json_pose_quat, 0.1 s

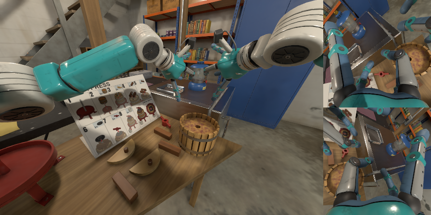R 598 -38 1047, 79 43 -43, 45 -89 -6, 27, tips 0 -20 123, 92 0 112, 0 20 123, -92 0 112. L 607 57 1024, 75 -42 -51, -40 -90 16, 27, tips 0 21 123, 93 0 112, 0 -20 123, -93 0 112. Base. Head 16 28. Camera 164 25 1120, 85 24 -47, 28 -96 0
{"right": {"position": [0.598, -0.038, 1.047], "rotation": [0.150, -0.825, -0.181, -0.513], "gripper": 0.027, "thumb": [0.000, -0.020, 0.123], "index": [0.092, 0.000, 0.112], "middle": [0.000, 0.020, 0.123], "ring": [-0.092, 0.000, 0.112]}, "left": {"position": [0.607, 0.057, 1.024], "rotation": [0.170, 0.859, -0.139, 0.462], "gripper": 0.027, "thumb": [0.000, 0.021, 0.123], "index": [0.093, 0.000, 0.112], "middle": [0.000, -0.020, 0.123], "ring": [-0.093, 0.000, 0.112]}, "base": [0.000, 0.000, 0.000], "head": [0.281, 0.487]}

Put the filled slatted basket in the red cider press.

{"right": {"position": [0.596, -0.047, 1.027], "rotation": [0.131, -0.848, -0.162, -0.487], "thumb": [0.000, -0.021, 0.123], "index": [0.097, 0.000, 0.108], "middle": [0.000, 0.021, 0.124], "ring": [-0.096, 0.000, 0.108]}, "left": {"position": [0.601, 0.059, 0.999], "rotation": [0.142, 0.878, -0.142, 0.435], "index": [0.096, 0.000, 0.109], "ring": [-0.096, 0.000, 0.109]}}
